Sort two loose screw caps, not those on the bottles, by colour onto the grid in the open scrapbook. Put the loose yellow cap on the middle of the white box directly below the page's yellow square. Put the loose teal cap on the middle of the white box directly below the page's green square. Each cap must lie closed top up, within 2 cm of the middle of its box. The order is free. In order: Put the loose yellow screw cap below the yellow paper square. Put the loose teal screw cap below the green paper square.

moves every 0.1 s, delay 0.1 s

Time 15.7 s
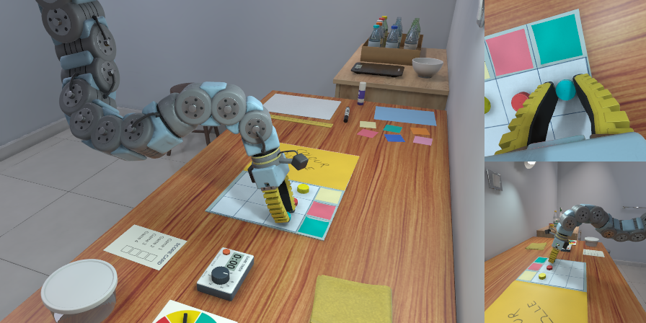C527 R523634444531594487462500407025e448589451

hold
hold
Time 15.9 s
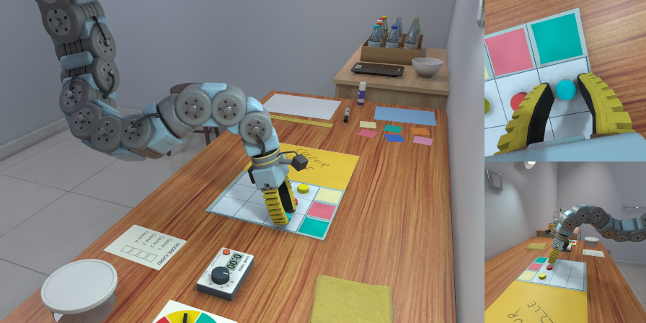C527 R523634444531594487462500407046e448589451

R500500500
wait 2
R500490500e500491494
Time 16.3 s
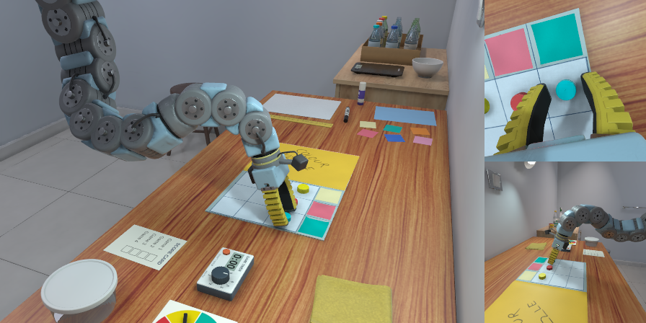C527 R523634444531594487462500407046e448589451

R500479500500500500507e501482488
R499469500e501471482
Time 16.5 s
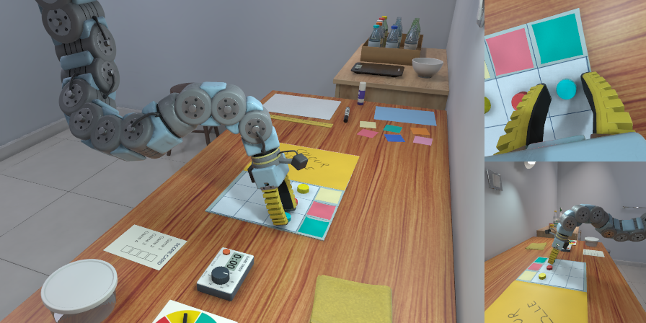C527 R523631444532594487462500407046e448585448

R496462502500500500522e500463479
R492460502e498461479
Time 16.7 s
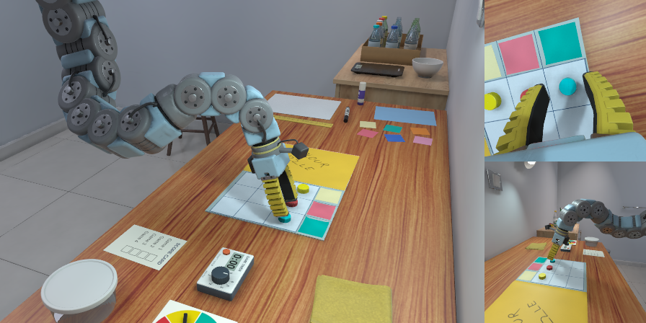C527 R523623445532594486462500407058e448577444

R490462503501500501504e498463481
R492469504e498470486
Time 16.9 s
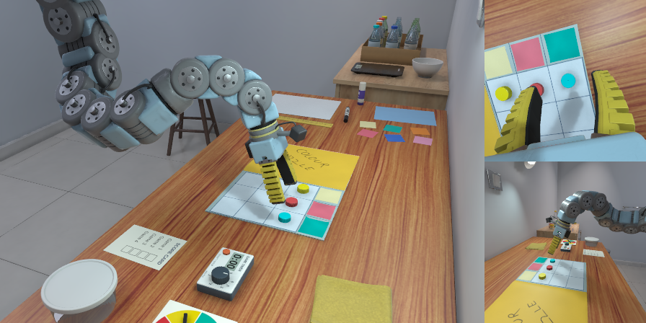C527 R520612445532594486462499407070e447569440

R495478503e500480491
R496490501
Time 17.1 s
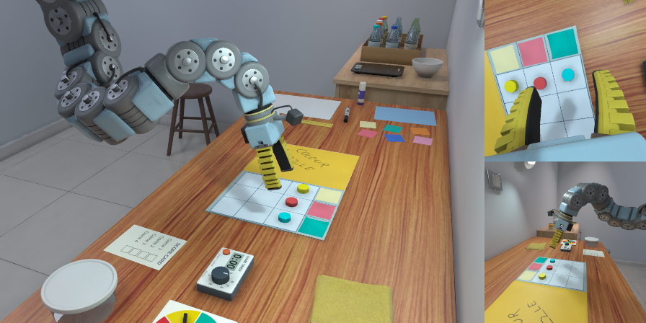C527 R519607446532594487462500407070e447564438

hold
hold
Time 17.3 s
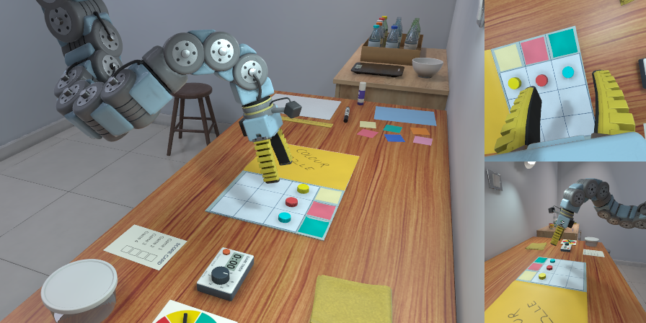C527 R518606446532594487462500407070e447563437

hold
hold
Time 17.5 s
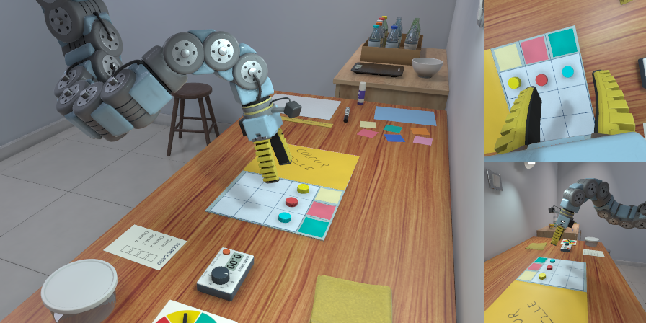C527 R518607446532594487462500407070e447563437

hold
hold
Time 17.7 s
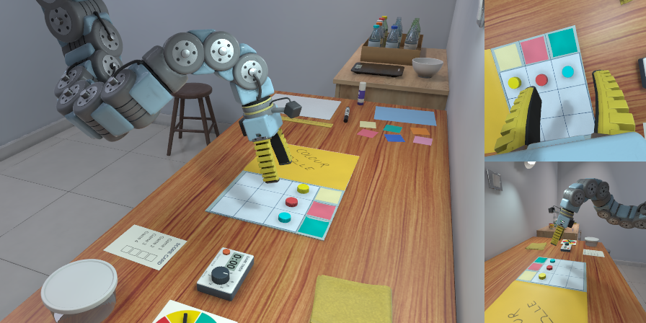C527 R518607446531594487462500407070e447563437

hold
hold
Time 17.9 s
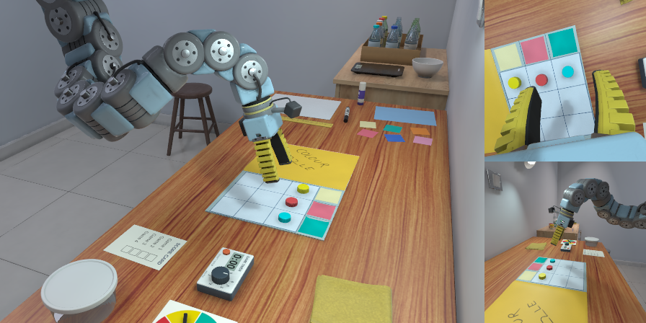C527 R518607446531594487462500407070e447563437

hold
hold
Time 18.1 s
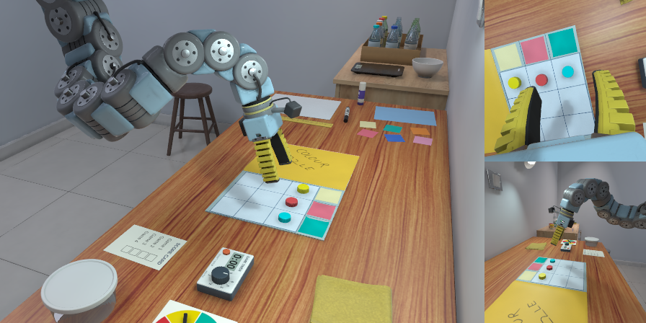C527 R518607446531594487462500407070e447563437

done
